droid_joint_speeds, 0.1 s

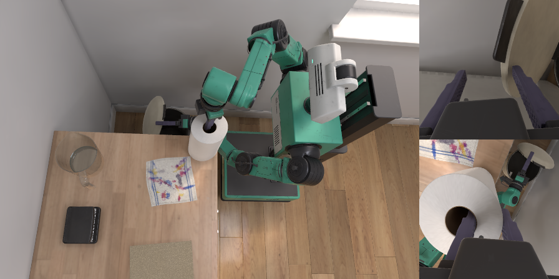R joints 142 -4 -96 59 138 -107 51, 402 67 1075, 4 0 -100, 29 -96 1, 32. L joints 32 -9 -83 36 -55 -47 50, 564 -99 587, 93 -10 -35, -36 -32 -88, 67. Torso joints 582. Camera 479 402 1933, -10 -30 -95, -99 -1 10

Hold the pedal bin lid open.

[0.00, -0.02, 0.00, -0.01, 0.00, -0.01, 0.01, 0.28, 0.00, 0.00, 0.00, 0.00, 0.00, 0.00, 0.00, 0.16, 0.001]
